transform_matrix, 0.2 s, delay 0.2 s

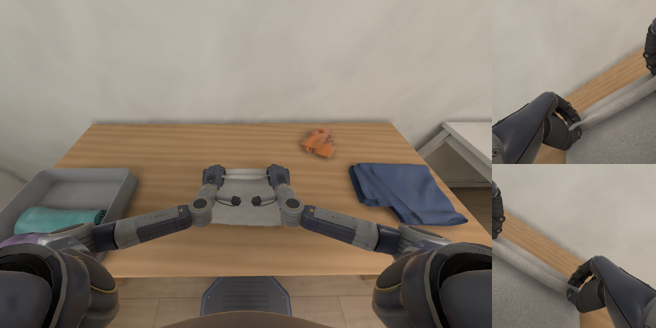R 504 -102 836, 53 10 -84, 85 0 53, 4, tips 16 40 122, 21 59 125, 4 60 125, -13 54 122, -28 55 109. L 504 100 836, 53 -10 -84, -85 -1 -53, 8, tips 15 -35 123, 22 -58 126, 4 -58 125, -13 -52 122, -28 -54 109. Base. Head 0 52. Camera 109 0 1424, 62 0 -79, 0 -100 0
right matrix: -0.052 0.849 0.527 0.504 0.995 -0.001 0.099 -0.102 0.084 0.529 -0.844 0.836; gripper: 0.004; thumb: 0.016 0.040 0.122; index: 0.021 0.059 0.125; middle: 0.004 0.060 0.125; ring: -0.013 0.054 0.122; little: -0.028 0.055 0.109
left matrix: -0.047 -0.849 0.526 0.504 -0.995 -0.007 -0.100 0.100 0.089 -0.528 -0.844 0.836; gripper: 0.008; thumb: 0.015 -0.035 0.123; index: 0.022 -0.058 0.126; middle: 0.004 -0.058 0.125; ring: -0.013 -0.052 0.122; little: -0.028 -0.054 0.109
base: 0.000 0.000 0.000
head: -0.002 0.902

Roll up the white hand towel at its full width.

right matrix: -0.050 0.788 0.613 0.505 0.995 -0.013 0.098 -0.104 0.086 0.615 -0.784 0.837; gripper: 0.000; thumb: 0.017 0.050 0.119; index: 0.020 0.049 0.122; middle: 0.004 0.055 0.123
left matrix: -0.048 -0.789 0.613 0.504 -0.995 -0.016 -0.099 0.102 0.088 -0.614 -0.784 0.837; gripper: 0.000; thumb: 0.017 -0.050 0.118; index: 0.021 -0.049 0.122; middle: 0.004 -0.052 0.123; ring: -0.013 -0.051 0.122; little: -0.028 -0.053 0.109
head: 0.000 0.902
